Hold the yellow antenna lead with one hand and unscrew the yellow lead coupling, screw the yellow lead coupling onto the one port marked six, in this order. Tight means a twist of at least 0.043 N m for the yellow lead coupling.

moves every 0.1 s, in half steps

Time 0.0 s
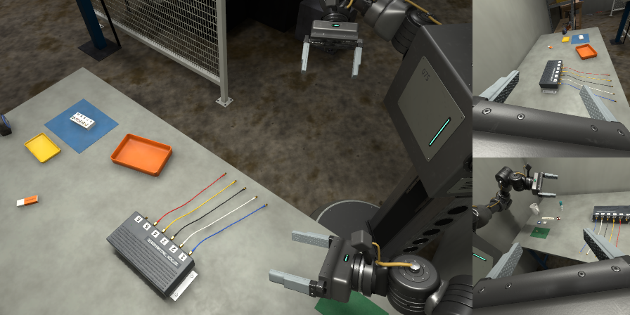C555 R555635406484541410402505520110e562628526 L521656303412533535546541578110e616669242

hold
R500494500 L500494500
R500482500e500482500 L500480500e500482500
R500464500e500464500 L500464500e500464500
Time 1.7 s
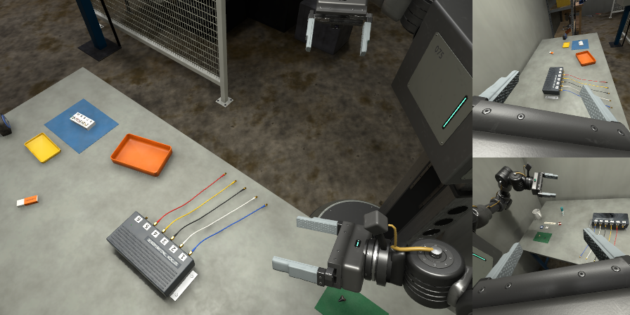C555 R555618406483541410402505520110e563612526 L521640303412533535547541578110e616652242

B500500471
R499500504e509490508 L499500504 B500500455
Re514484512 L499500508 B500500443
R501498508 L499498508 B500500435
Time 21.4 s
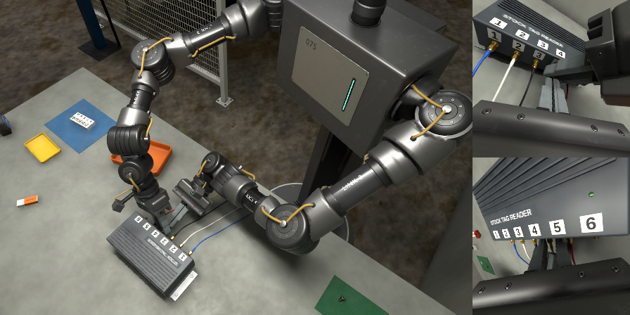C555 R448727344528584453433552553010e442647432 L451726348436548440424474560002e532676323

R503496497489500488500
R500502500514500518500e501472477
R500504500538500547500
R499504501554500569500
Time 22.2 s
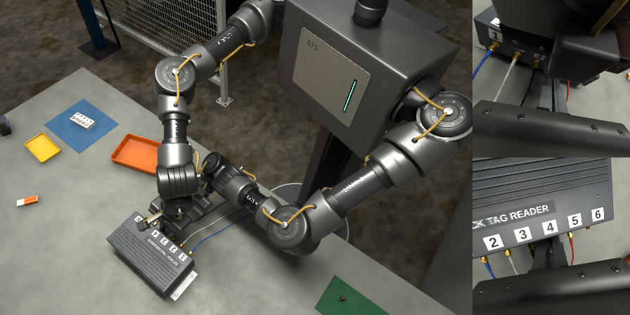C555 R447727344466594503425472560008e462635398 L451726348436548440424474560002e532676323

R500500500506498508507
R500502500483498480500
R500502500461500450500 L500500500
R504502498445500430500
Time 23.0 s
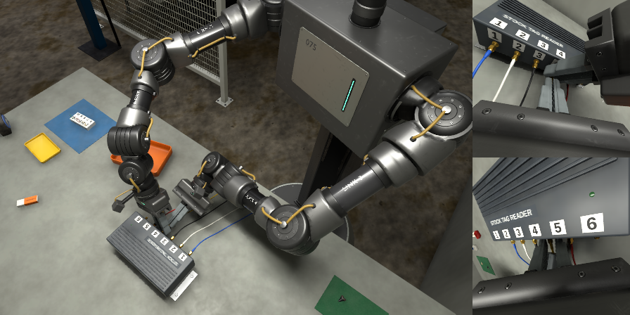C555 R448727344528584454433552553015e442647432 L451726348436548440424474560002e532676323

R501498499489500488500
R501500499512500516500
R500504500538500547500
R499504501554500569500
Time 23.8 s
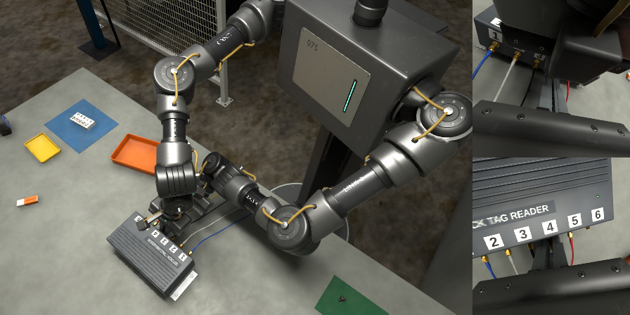C555 R447727344466594502425472560008e462636399 L451726348436548440424474560002e532676323

R499502501508498509507
R500502500485500481500e460490536
R500502500461500450500
R504502498446500428500
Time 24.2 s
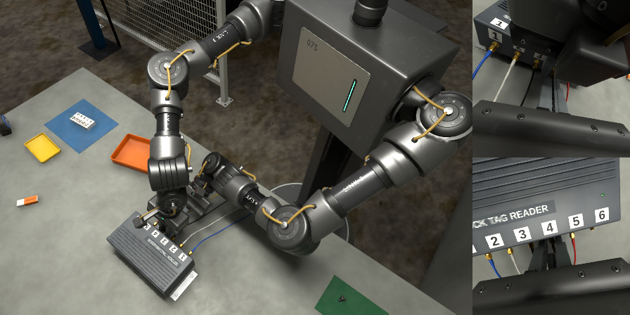C555 R448728344483598490422493562015e458636403 L451725348436548440424474560002e532676323

R504498498437500417500 L500502500
R503494497436500419500
R499492499445500435500 L500500500
R499494499463500457485
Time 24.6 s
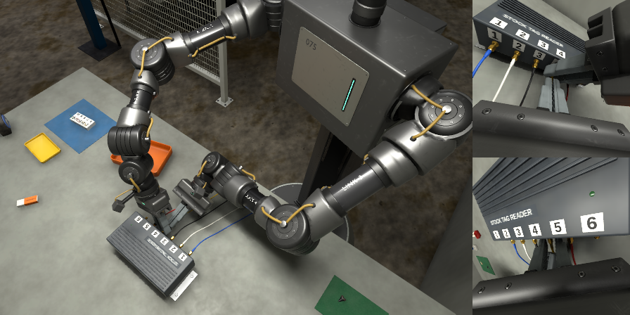C555 R448727344528584453433552553015e442647432 L451726348436548440424474560002e532676323

R501498499489500488500
R503502497514500518500
R500506500538500547500
R499506501554500569500
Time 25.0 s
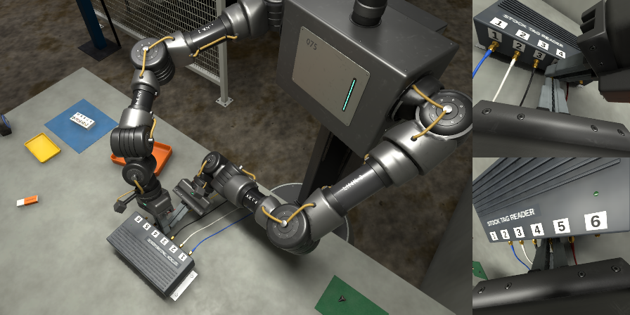C555 R448727344514593465426533559008e443644429 L451726348436548440424474560002e532676323

R497506503563500580500
R497504503561500578500
R497502503551498564500
R499502501534498543500
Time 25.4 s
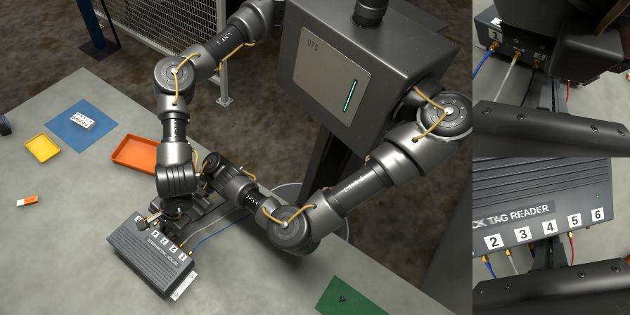C555 R447727344467594502425472560008e462636399 L451726348436548440424474560002e532676323

R499502501517498523500
hold
R500502500501500501500 L500500500
hold
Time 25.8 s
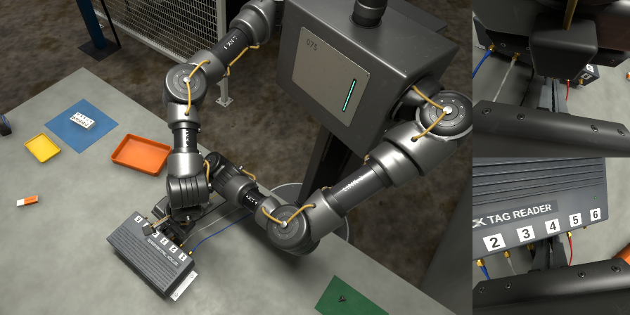C555 R447727344461592507427464558008e469637393 L451726348436548440424474560002e532676323

hold
hold
R500502500489500488510
R500504500477500472507
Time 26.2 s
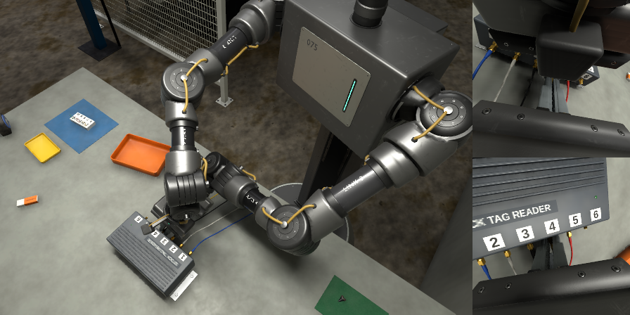C555 R447727344462593505426467559008e467636394 L451726348436548440424474560002e532676323

R501504499459500447500
R504504498446500428500
R503498497438500419500
R503496497436500419500
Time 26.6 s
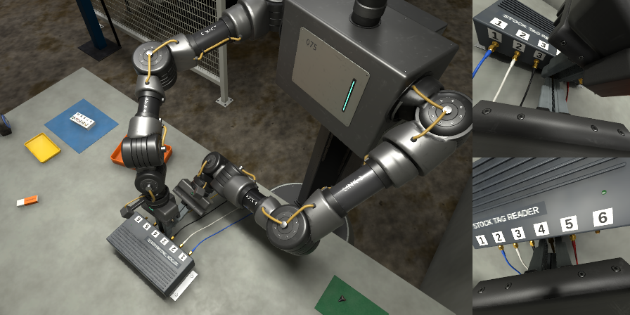C555 R448728344510594469425528560015e447640419 L451726348436548440424474560002e532676323

R500494497446500434500
R499494499463500457485
R500496497489500488500
R500500500514500518500e503474481
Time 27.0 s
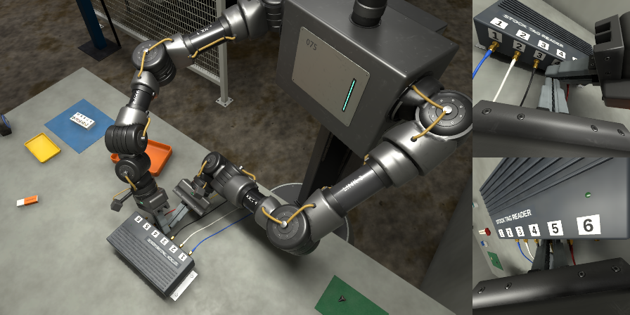C555 R448727344531581451435556551008e442650435 L451726348436548440424474560002e532676323

R499502501537500549500
R497504503554500569500
R497504503563500580500
R496502504563500580500
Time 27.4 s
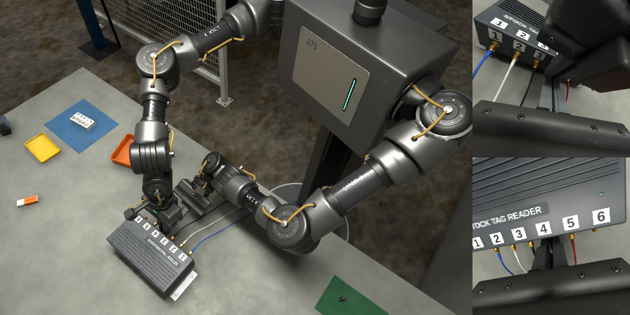C555 R447727344487598486422498562008e450638414 L451726348436548440424474560002e532676323

R496500502549498565500
R499500501532498542510
R500500500508500509507
R500502500485500481500
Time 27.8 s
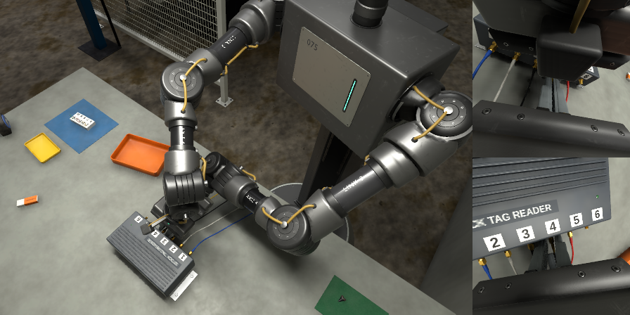C555 R447727344465594503425470560016e467637395 L451725348436548440424474560002e532676323

R501502499461500450500
R504502498444498427500
R504498498435498416500
R501496499434500418500e423566659 L500500500
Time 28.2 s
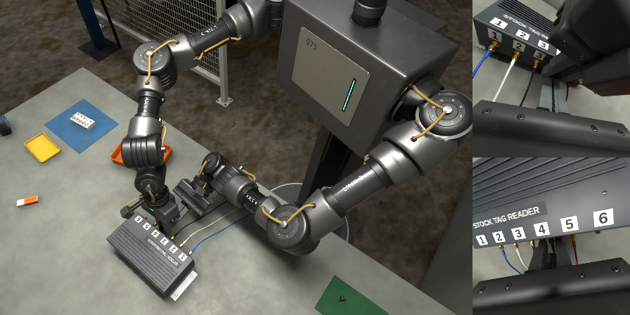C555 R448728344510594469425528560015e447641419 L451726348436548440424474560002e532676323

R499494499446500434500 L500500500
R500494500463500457485
R501496499489500488500
R501500499512500516500
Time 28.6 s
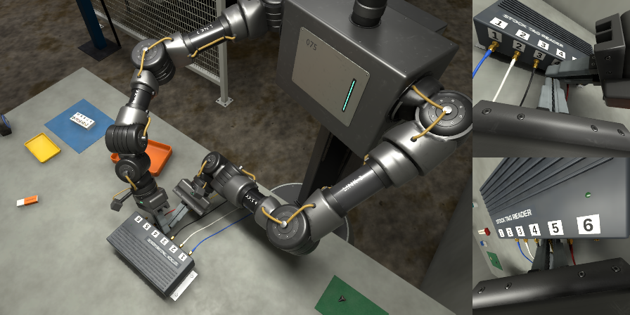C555 R448727344530583452434554552008e442649435 L451726348436548440424474560002e532676323

R500504500538500547500
R499506501554500569500
R497506503563500580500
R497504503563500580500
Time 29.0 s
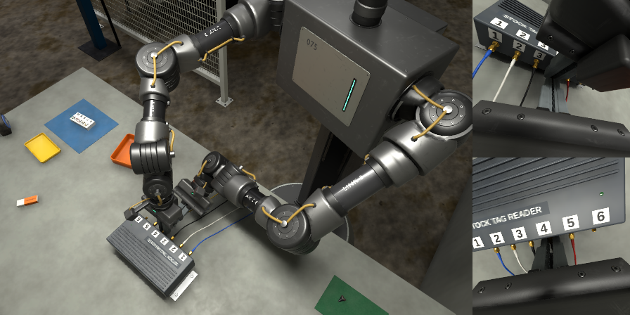C555 R447727344487598487422498562008e450637414 L451726348436548440424474560002e532676323

R497502503548498564500
R499502501532498542510
R499502501508500509507
R500504500485500481500
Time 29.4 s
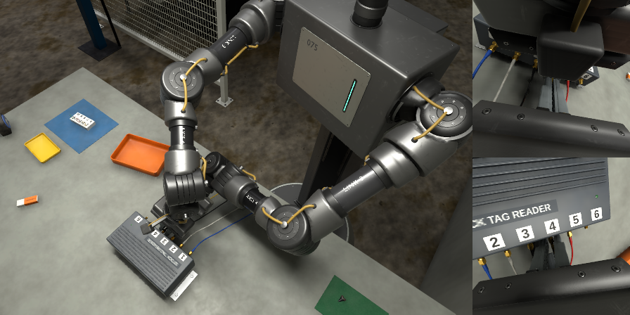C555 R447727345465594503425470560015e466636395 L451725348436548440424474560002e532676323

R501504499461498450500 L500500500
R504502498446498428500
R503498497437500417500
R503496497436500419500
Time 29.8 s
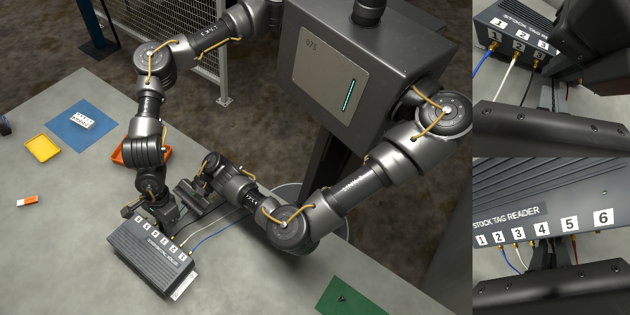C555 R448728344503597474423519561015e447640419 L451726348436548440424474560002e532676323

R499494499446500434500 L500500500
R499494501463500457485
R501498499488500487500
R501502499512500516500
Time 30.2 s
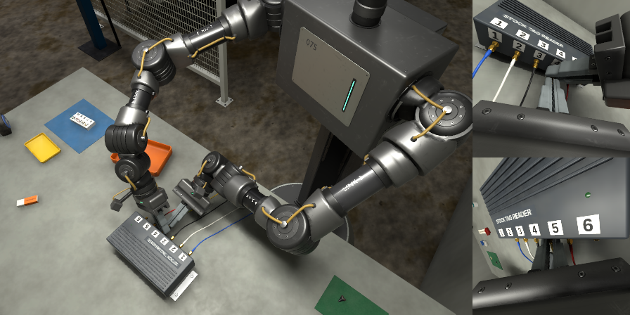C555 R448727344531581451435556551008e442650435 L451726348436548440424474560002e532676323

R500504500538500547500
R499506501554500569500e544426378
R497506503563500580500
R497504503562500581500
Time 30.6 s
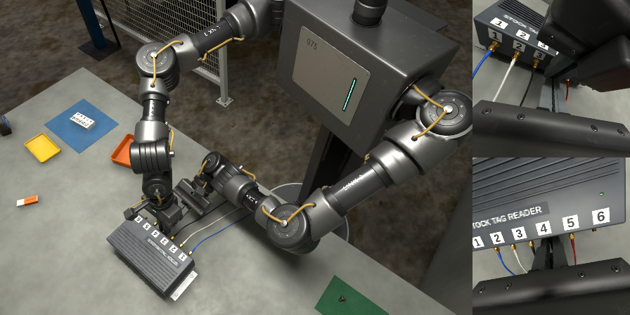C555 R448727344487598486422498562008e450637414 L451725348436548440424474560002e532676323

R497502503549500565500
R499502501534498546500
R499502501517498523500
hold
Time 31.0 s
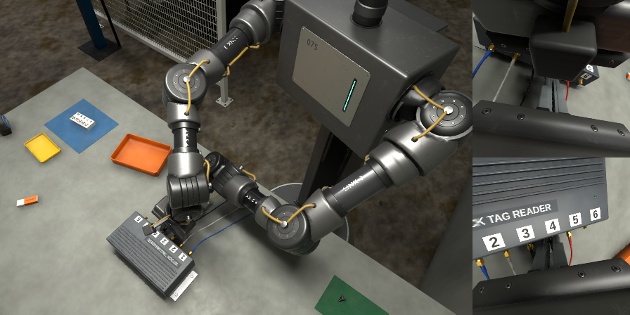C555 R447727345460592506427464558008e468636393 L451726348436548440424474560002e532676323

R500502500 L501500499
hold
hold
R501502499491500486510
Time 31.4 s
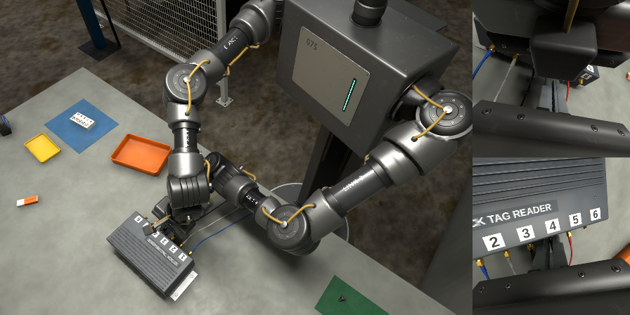C555 R447727345461592506427465558008e469636393 L451725348436548440424474560002e532676323

R500502500478502470507 L499500501
R500502500461502447500
R501500499446500428500
R501498499436500419500
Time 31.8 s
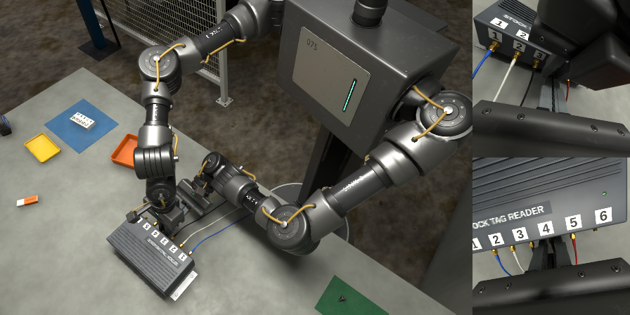C555 R448728344497598480422510562015e452637411 L451726348436548440424474560002e532676323

R501496499436500419500 L500500500
R501494499446500434500
R500494497463500457485
R501496499488500489500
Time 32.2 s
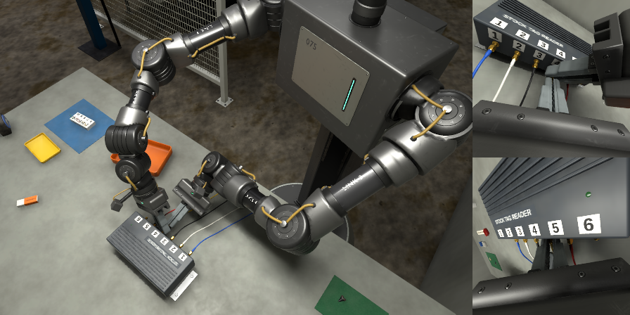C555 R448727344532581451435556551008e442649434 L451726348436548440424474560002e532676323

R500500500514500518500
R499502501538500547500
R499504501554500569500
R497504503563500580500
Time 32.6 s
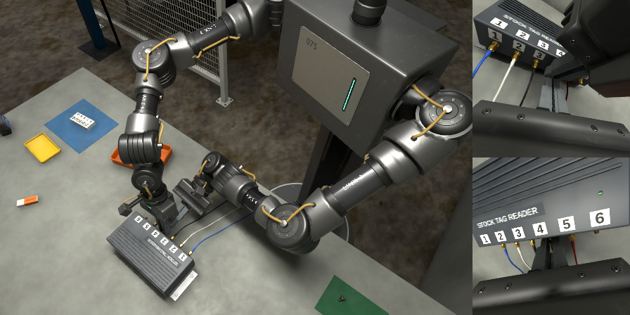C555 R448727344507595471424524561008e446641422 L451725348436548440424474560002e532676323

R497502503561498578500
R496500502551498564500
R497500500532498542510
R499500501506500511507
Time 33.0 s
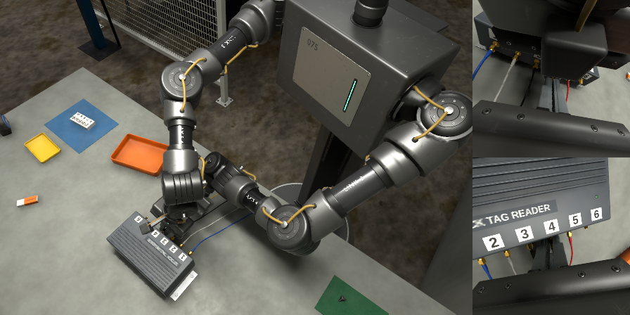C555 R447727345463593506426467559008e466637395 L451725348436548440424474560002e532676323

R500502500485500481500
R501504499461500450500e399496605 L500502500
R503502497443500428500
R504498498436500419500
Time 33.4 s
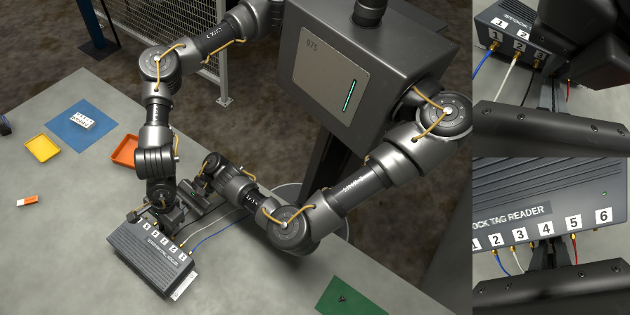C555 R448728344497598479422510562015e452637411 L451726348436548440424474560002e532676323

R503494500436500419500
R500494500446500434500 L500500500
R499496499462500456485
R500498497489500488500
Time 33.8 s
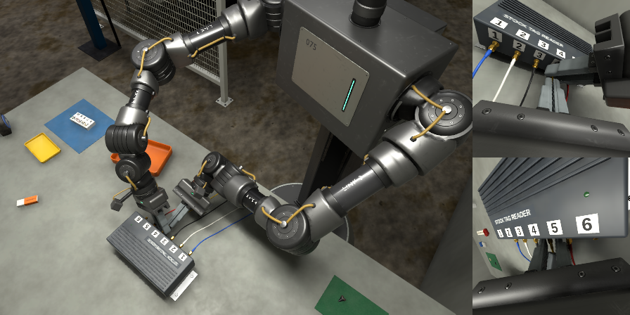C555 R448727344531581451435556552009e442649434 L451726348436548440424474560002e532676323

R501500499514500518500
R500504500538500547500
R499506501554500569500
R497506503563498580500
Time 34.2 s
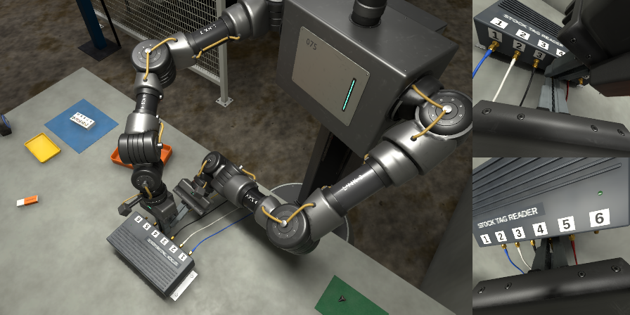C555 R448727344500597476423516562008e446641422 L451726348436548440424474560002e532676323

R497504503561498578500
R497502503551498564500
R497502503534500543510
R499502501508500509507
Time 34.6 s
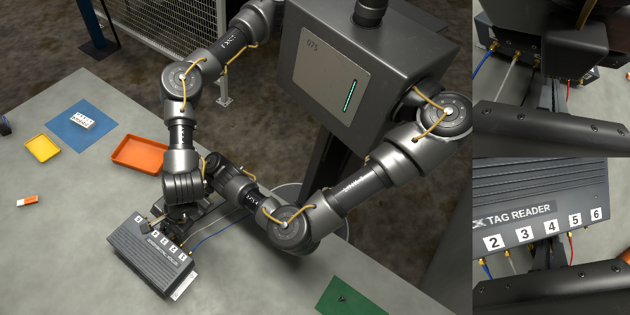C555 R447727345464593505426469559008e466636395 L451726348436548440424474560002e532676323

R500504500485500481500
R500502500461500450500
R504502498445500430500
R503498497436500419500e390542673
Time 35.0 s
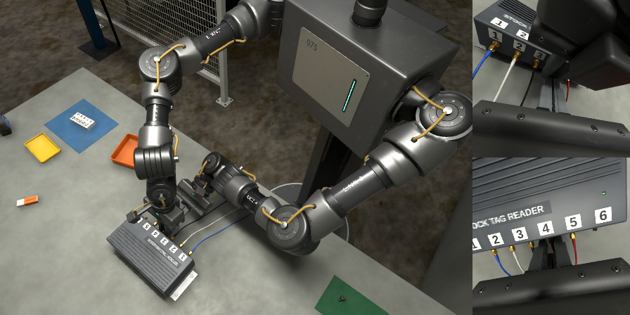C555 R448728344496598480422510562015e452638411 L451726348436548440424474560002e532676323

R503496497434500418500
R500494500446500434500
R500494500463500457485
R501496499488500489500
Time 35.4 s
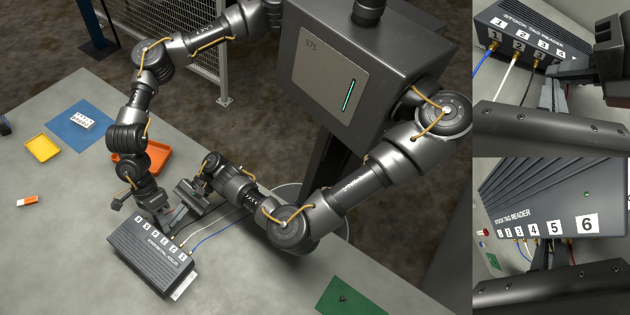C555 R448727344531581451435556552008e442649434 L451726348436548440424474560002e532676323

R501500499512500516500
R500504500538500547500
R499506501555500568500
R497506503563498580500
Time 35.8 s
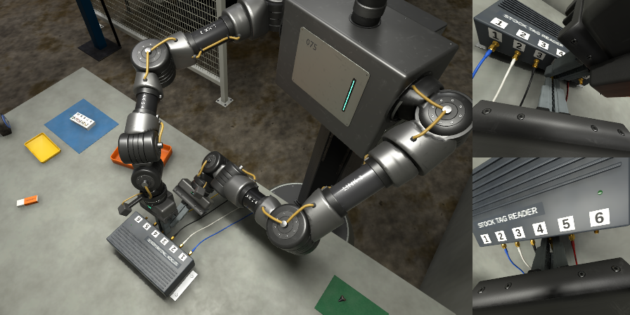C555 R448727344501597476423516562008e445641422 L451726348436548440424474560002e532676323

R497504503563498580500
R497502503551498564500
R497502500535500545500
R499502501517500523500
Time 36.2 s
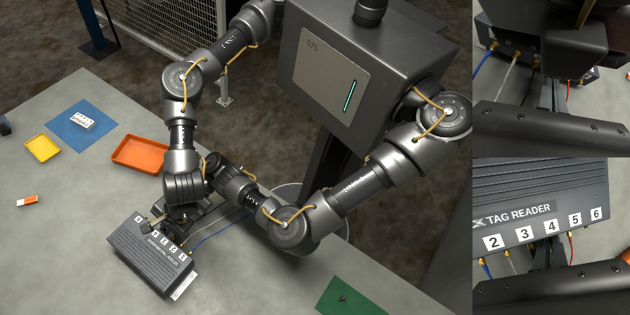C555 R447727345462592507427466559008e466636395 L451726348436548440424474560002e532676323

hold
R500502500
hold
hold
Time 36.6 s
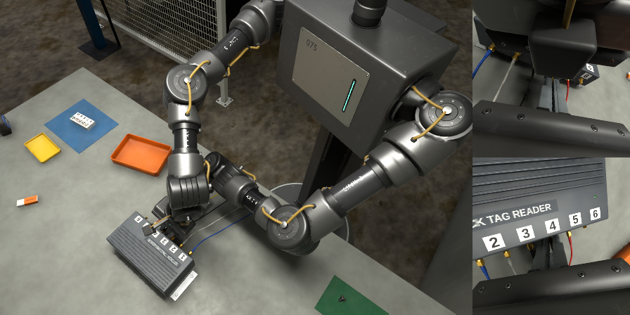C555 R447727345461592507427464558008e469637393 L451726348436548440424474560002e532676323

R501502499489500488510
R500502500477498472507
R501504499460498446500
R501502499446500428500
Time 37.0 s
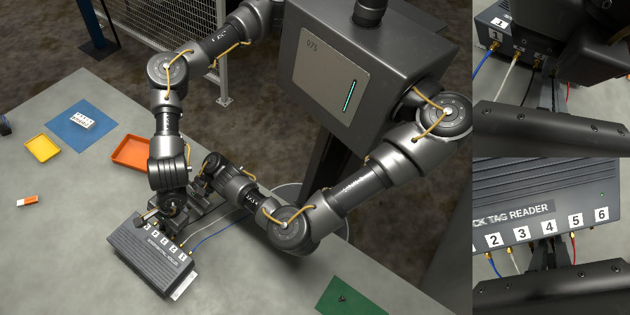C555 R448728344484598489422494562015e457636404 L451726348436548440424474560002e532676323

R503498497438502419500
R503494497437500420500
R500494497447500437500
R499494499462500456485
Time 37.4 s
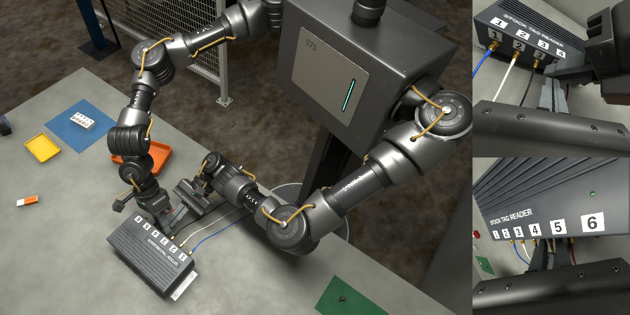C555 R448727344528584454433551553015e442647431 L451726348436548440424474560002e532676323

R501496499488500487500
R500500500512500516500
R500504500538500547500
R499504501555500570500e545424380
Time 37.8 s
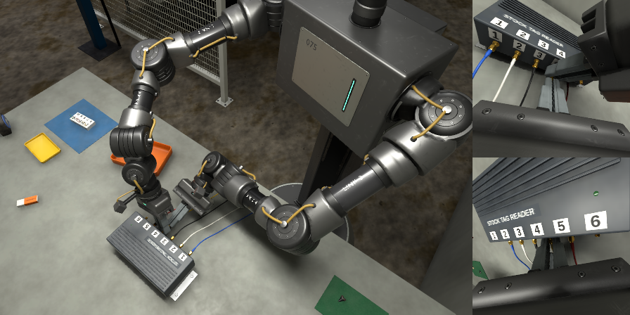C555 R448727344514593465426533559008e443645429 L451726348436548440424474560002e532676323

R497506503564500581500
R497504503563498580500
R497502503549498565500
R499500501532498542510
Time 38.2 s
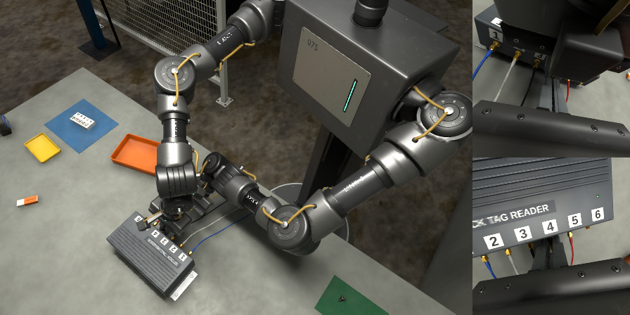C555 R447727345467594502425472560008e462636399 L451726348436548440424474560002e532676323

R499502501508500509507
R500502500485500481500
R500502500461500450500
R504502498445500430500
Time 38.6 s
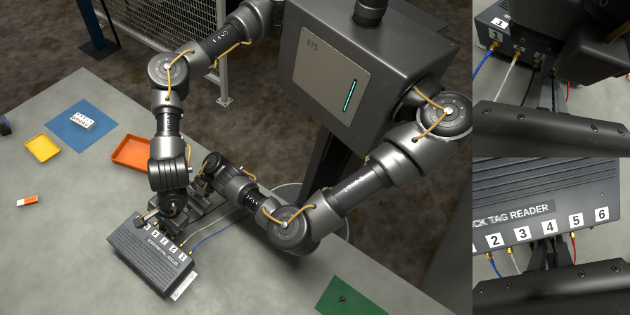C555 R448728344483598490422493562018e458636403 L451726348436548440424474560002e532676323

R503498497436500419500 L499500499
R503496497436500419500
R499494499446500434500 L500500500
R499494499463500457485
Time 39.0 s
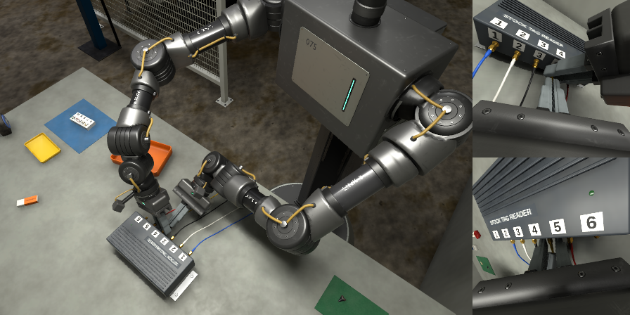C555 R448727344528584454433552553009e442647432 L451726348436548440424474560002e532676323

R501496499489500488500
R500502500514500518500
R500504500538500547500
R499504501554500569500
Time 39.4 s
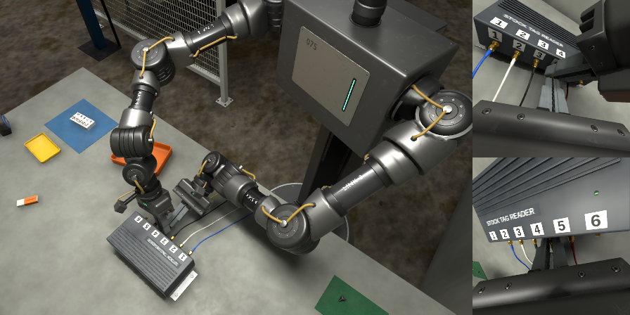C555 R448727344513593466426533559008e443645429 L451726348436548440424474560002e532676323

R497506503563500580500
R497504503561498578500
R497502503549498562500
R499500501532498542510
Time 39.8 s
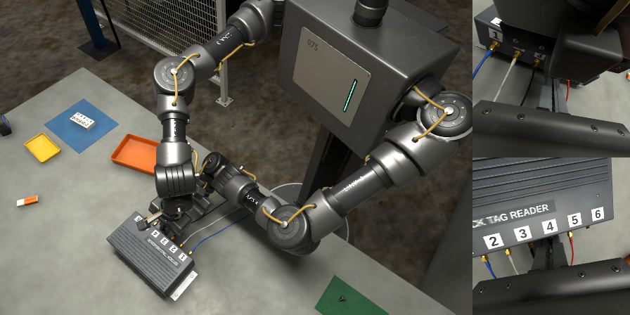C555 R447727345467594502425472560008e462636399 L451726348436548440424474560002e532676323

R499502501508498509507
R500502500485500481500e458492538
R501504499461500450500 L499500499
R504502498445500430500
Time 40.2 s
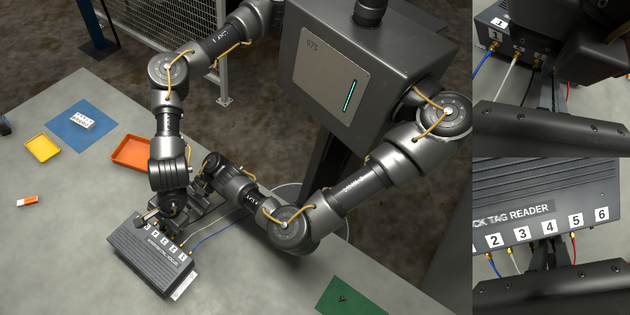C555 R448728344483598490422493562015e458636403 L451726348436548440424474560002e532676323

R504498498437500417500
R503496497436500419500
R500494497446500434500
R499496499462500456485
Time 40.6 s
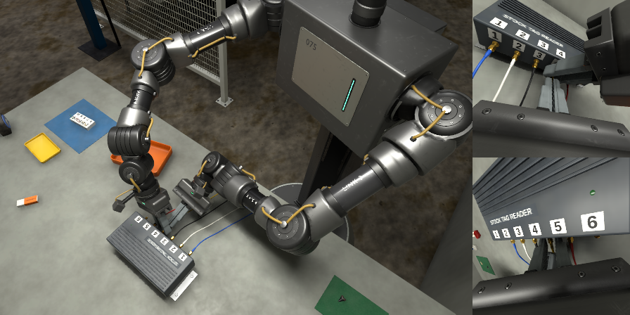C555 R448727344528584454433552553015e442647432 L451726348436548440424474560002e532676323

R500498500489500488500 L501500499
R500502500514500518500
R500504500538500547500
R499504501554500569500
